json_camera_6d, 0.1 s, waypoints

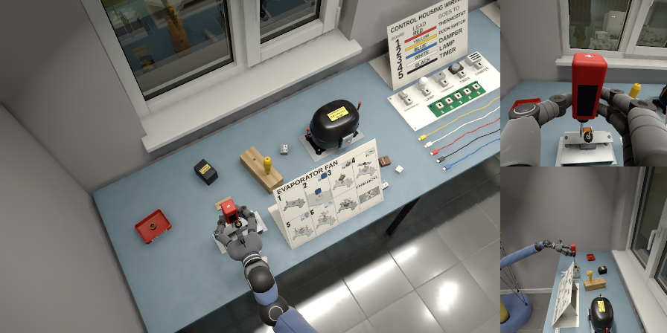R -65 168 1460, -37 -62 69, 91 -38 14, 35, tips 0 -27 175, 15 30 178, -15 30 178. Base. Camera 1642, -4 -44 -89
{"arm": {"position": [-0.065, 0.168, 1.460], "rotation": [-0.177, -0.680, -0.711, 0.913, -0.383, 0.139], "gripper": 0.035, "thumb": [0.000, -0.027, 0.175], "index": [0.015, 0.030, 0.178], "middle": [-0.015, 0.030, 0.178]}, "base": [0.000, 0.000, 0.000]}

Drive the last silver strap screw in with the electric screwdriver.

{"arm": {"position": [-0.088, 0.175, 1.467], "rotation": [-0.216, -0.661, -0.719, 0.850, -0.489, 0.195], "gripper": 0.021, "thumb": [0.000, 0.001, 0.165], "index": [0.015, 0.003, 0.169], "middle": [-0.015, 0.006, 0.169]}, "base": [0.000, 0.001, 0.000]}
